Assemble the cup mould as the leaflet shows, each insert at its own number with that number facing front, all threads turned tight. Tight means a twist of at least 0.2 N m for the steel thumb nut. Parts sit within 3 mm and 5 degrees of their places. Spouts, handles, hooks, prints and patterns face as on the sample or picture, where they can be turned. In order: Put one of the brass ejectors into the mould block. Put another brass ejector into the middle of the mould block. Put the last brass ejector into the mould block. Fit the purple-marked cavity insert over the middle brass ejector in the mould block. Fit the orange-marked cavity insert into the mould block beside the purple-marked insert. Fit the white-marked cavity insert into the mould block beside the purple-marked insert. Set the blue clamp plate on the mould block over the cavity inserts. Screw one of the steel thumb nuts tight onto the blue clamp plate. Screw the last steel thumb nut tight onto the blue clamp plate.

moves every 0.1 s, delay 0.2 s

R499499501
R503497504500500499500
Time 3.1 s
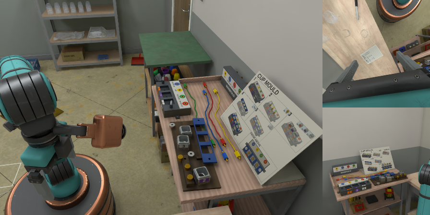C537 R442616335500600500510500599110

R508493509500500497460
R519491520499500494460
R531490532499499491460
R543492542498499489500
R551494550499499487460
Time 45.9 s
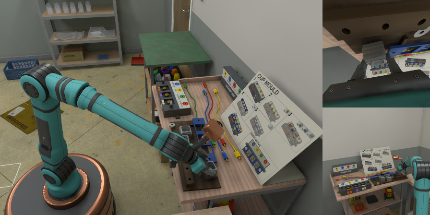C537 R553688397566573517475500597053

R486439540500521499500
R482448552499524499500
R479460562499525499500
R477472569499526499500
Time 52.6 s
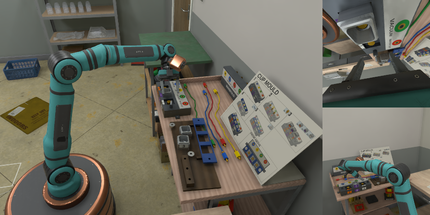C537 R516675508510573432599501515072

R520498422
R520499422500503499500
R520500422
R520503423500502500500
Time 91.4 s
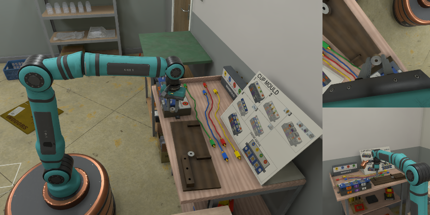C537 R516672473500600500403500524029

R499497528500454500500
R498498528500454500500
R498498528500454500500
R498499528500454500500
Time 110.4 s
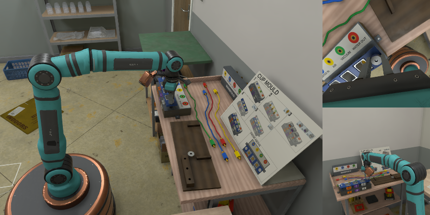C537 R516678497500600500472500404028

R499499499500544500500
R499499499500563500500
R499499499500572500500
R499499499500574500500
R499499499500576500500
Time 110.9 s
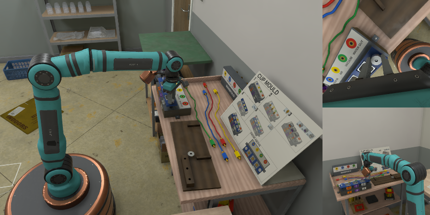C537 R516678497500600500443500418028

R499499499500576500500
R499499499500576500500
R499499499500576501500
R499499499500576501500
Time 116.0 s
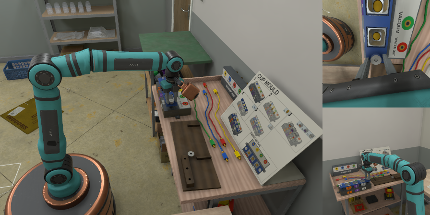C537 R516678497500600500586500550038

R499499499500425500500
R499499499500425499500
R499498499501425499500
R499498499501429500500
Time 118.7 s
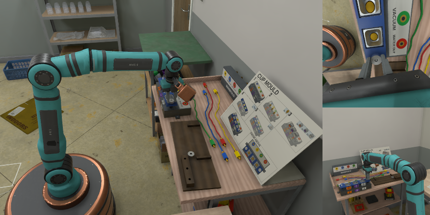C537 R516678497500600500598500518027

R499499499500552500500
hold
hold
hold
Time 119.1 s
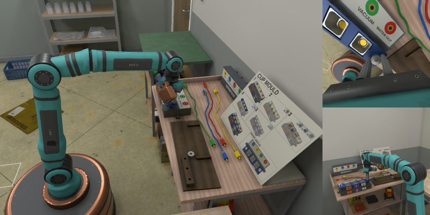C537 R516678497500600500589500454027

hold
hold
R500499499500500500519
hold
hold
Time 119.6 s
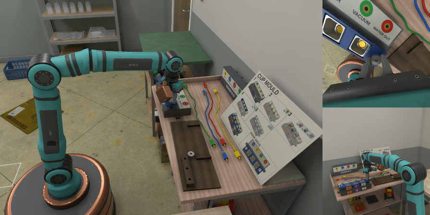C537 R516678497500600500585500448027

hold
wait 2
R499490498500499500500
R499481495500496500500
R502476484500485500500
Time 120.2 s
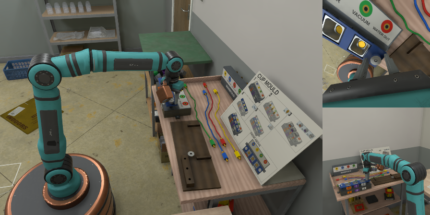C537 R516678497500600500585500448046

R506476471500473500500
R510482459500463500500
R512488451500457500500
R513492446500454500500
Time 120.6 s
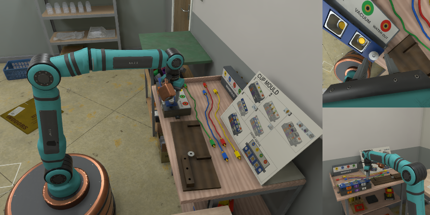C537 R517673494500600500590500457046

R512495444500452500500
R513497443500452499500
R513498443500451499500
R513498442500452499500
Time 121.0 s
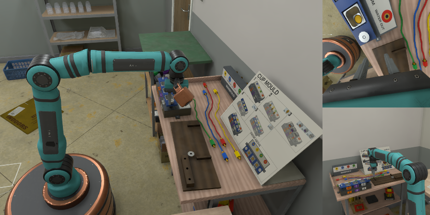C537 R521670479499600500600501501046

R513499442500452499500
R513499442500452499500
R514499443500451499500
R514499443500451500500
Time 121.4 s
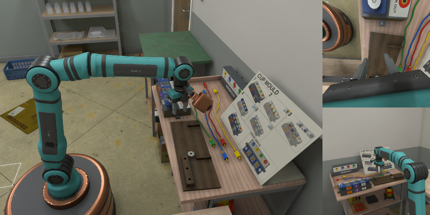C537 R525670462499600500587500549046

R513500443499451500500
R513503444499452500500
R512506445500452499500
R512514447500452499500
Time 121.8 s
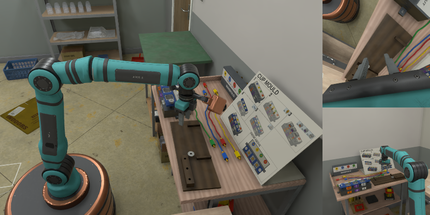C537 R529670445499600500553500585046

R511524451500452500500
R510538458500455500500
R507547466500460500500
R505547477500469500500
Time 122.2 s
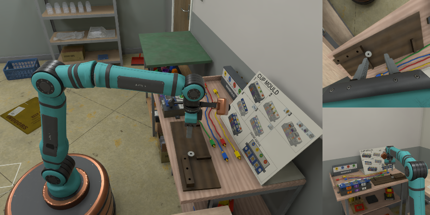C537 R533674430500600500506500600046

R502539487500479500500
R500525495
hold
R499504499500498499500
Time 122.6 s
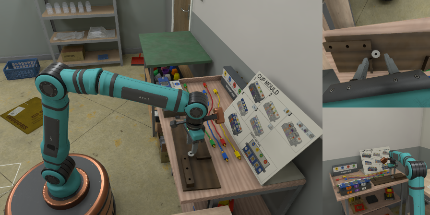C537 R535687421499600500470500595046

hold
R499499500
hold
R499500501
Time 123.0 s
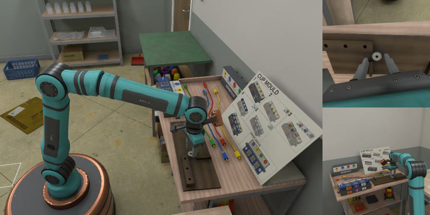C537 R535691420500600500465500594046

R499506501
R499512501
R499517501
R500518502
R500513502
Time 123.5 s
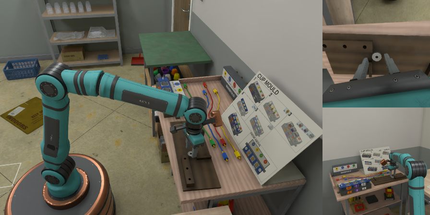C537 R535692420500600500465500594046

hold
R499503501
R499500500500499500460
R499500500500499500460
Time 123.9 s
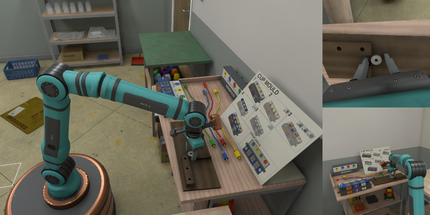C537 R536697421500600500465500594046

R499499500500500500465
hold
hold
R499499500500500500500
hold
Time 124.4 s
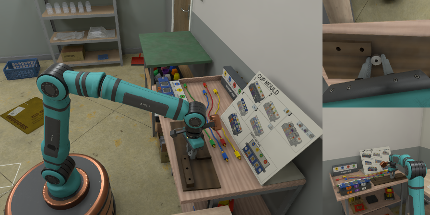C537 R535697421500600500465500594029

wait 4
R499500501
hold
hold
R499491501500498500500
R499480502500496500500
R498462506500489500500
R496448513500482500500
R494441526500473500500
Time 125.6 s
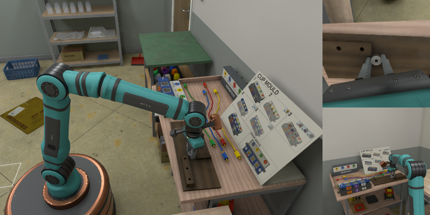C537 R536696421500600500464500593029

R490441540500466500500
R487450554500461500500
R485461564501458500500
R483474572501458500500
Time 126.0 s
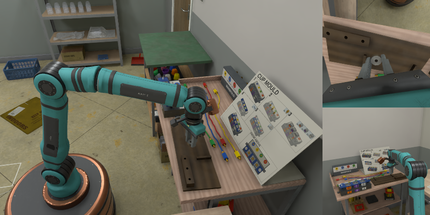C537 R534681427500600500444500583029

R483484576501458500500
R482491578501459500500
R482496579500460500500
R481498579501460500500
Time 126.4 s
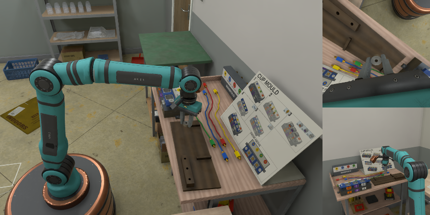C537 R530671446500600500414500552029

R481499579501460500500
R481499578501460501500
R481499578501461501500
R482499578500461501500
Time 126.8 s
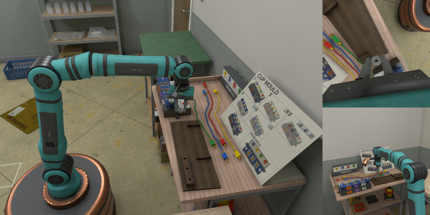C537 R525670470501600500401501512029

R482499579500461500500
R482499579501460500500
R481499579501460500500
R481499578501460500500
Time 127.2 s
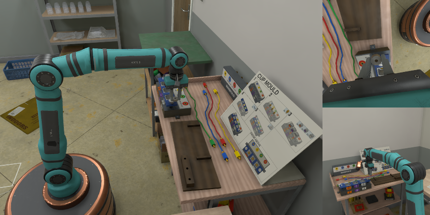C537 R520670493500600500404500472029

R481500578501461500500
R482499578501461500500
R482499578501461500500
R482499578500460500500
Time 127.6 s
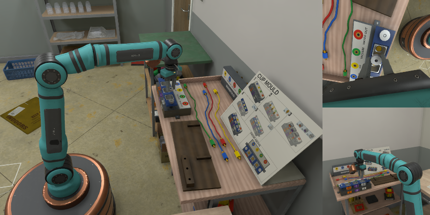C537 R515670516500600500423500436029

R482501577500460500500
R482502575500461500500
R483504569501464500500
R486507555501471500500
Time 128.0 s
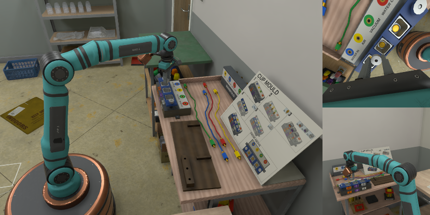C537 R510670539500600500455500411029

R490509538501478500500
R494507521
hold
hold
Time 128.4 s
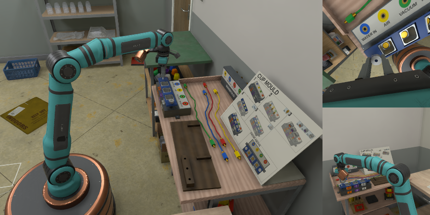C537 R505672558500600500487500401029

hold
hold
hold
hold
hold
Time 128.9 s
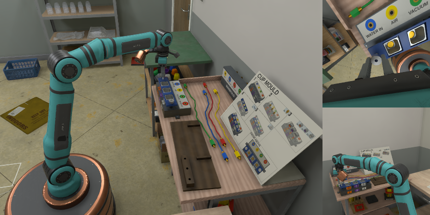C537 R505674560500600501492501400029

R499498498
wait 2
R499499499
R500501498
R500503498
R500504498
R499505498
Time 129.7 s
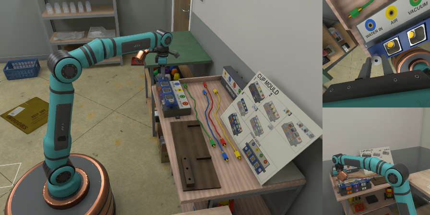C537 R505674560500600501492501400029

R499505499
R499506499
R499505499
R499505499
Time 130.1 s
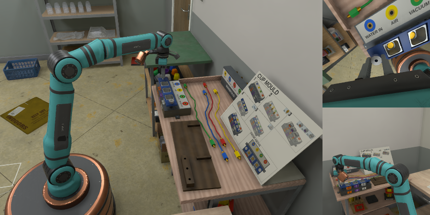C537 R505676560500600501492501400029

hold
hold
R499498499
hold
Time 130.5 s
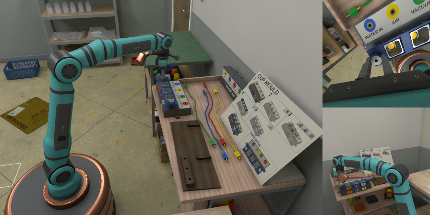C537 R505678560500600500492500400029

hold
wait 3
R499498498500522500500
R499498498500545500500
R499498498500566500500
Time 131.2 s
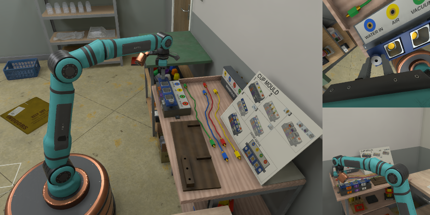C537 R505677560500600500492500400029

R499498498500575500500
R499498498500579500500
R499498498500580500500
R499498499500580500500
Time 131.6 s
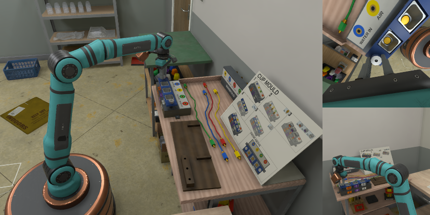C537 R505678560500600500444500417029

R499498499500580500500
R499498499500580500500
R499498499500580500500
R499498499500580500500
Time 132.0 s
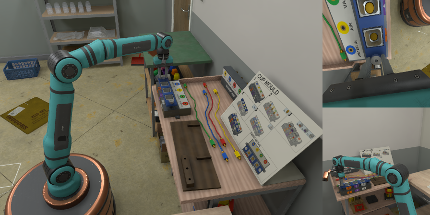C537 R505678560500600500401500484029

R499498499500580500500
R499498499500580500500
R500498498500580500500
R500498498500580500500
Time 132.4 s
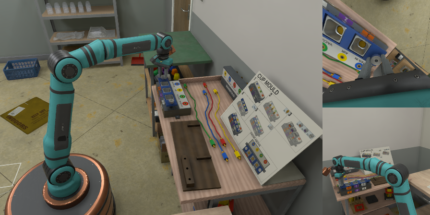C537 R505678560500600500421500562029

R500498498500580500500
R500498498500580500500
R500498498500580500500
R500498498500579500500
